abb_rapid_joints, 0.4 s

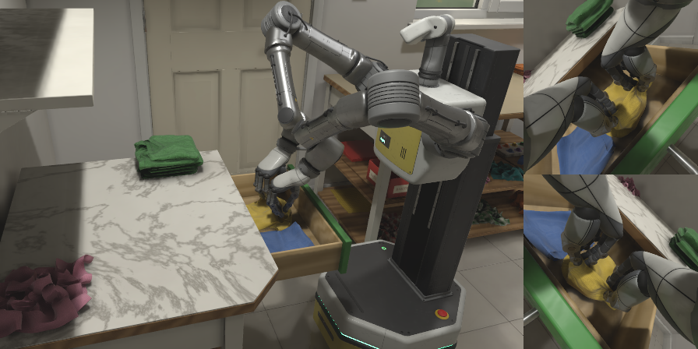R joints 118 38 -119 119 -124 43 -74, 520 -28 714, -2 0 -100, 94 33 -2, 0, tips 18 46 132, 24 62 135, 7 62 135, -11 58 131. L joints 112 47 -113 122 -123 48 -83, 513 61 720, -4 0 -100, -95 30 4, 0, tips 18 -46 132, 25 -61 135, 6 -62 135, -12 -57 132. Torso joints 477. Base. Camera 963 1097 1457, -30 -82 -49, -95 31 5
T_ROB_R: MoveAbsJ [118.3,37.9,-118.8,118.6,-124.4,42.9,-73.9], vmax, fine, tool0;
T_ROB_R: g_MoveTo 0.1;
T_ROB_R: Set_thumb [18.0,45.8,131.6];
T_ROB_R: Set_index [24.4,61.8,134.8];
T_ROB_R: Set_middle [6.9,62.4,134.6];
T_ROB_R: Set_ring [-11.0,58.1,131.4];
T_ROB_L: MoveAbsJ [112.2,47.1,-112.6,121.7,-122.5,48.1,-82.6], vmax, fine, tool0;
T_ROB_L: g_MoveTo 0.0;
T_ROB_L: Set_thumb [18.0,-46.2,131.9];
T_ROB_L: Set_index [25.1,-61.3,135.0];
T_ROB_L: Set_middle [6.2,-62.3,134.7];
T_ROB_L: Set_ring [-11.6,-57.5,131.7];
Set_torso [477.0];
Set_base [0.0,0.0,0.0];

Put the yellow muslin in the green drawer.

T_ROB_R: MoveAbsJ [120.2,39.3,-117.8,120.3,-125.2,44.9,-72.7], vmax, fine, tool0;
T_ROB_R: g_MoveTo 0.0;
T_ROB_R: Set_thumb [18.0,57.7,126.7];
T_ROB_R: Set_index [23.0,52.1,130.9];
T_ROB_R: Set_middle [6.6,57.7,132.6];
T_ROB_R: Set_ring [-11.0,58.0,131.4];
T_ROB_L: MoveAbsJ [114.5,48.1,-112.5,123.2,-124.1,49.0,-80.8], vmax, fine, tool0;
T_ROB_L: Set_thumb [19.0,-59.0,126.9];
T_ROB_L: Set_index [23.1,-51.9,131.9];
T_ROB_L: Set_middle [6.1,-57.5,132.6];
T_ROB_L: Set_ring [-11.6,-57.4,131.7];
Set_torso [476.0];
Set_base [0.2,0.1,0.0];
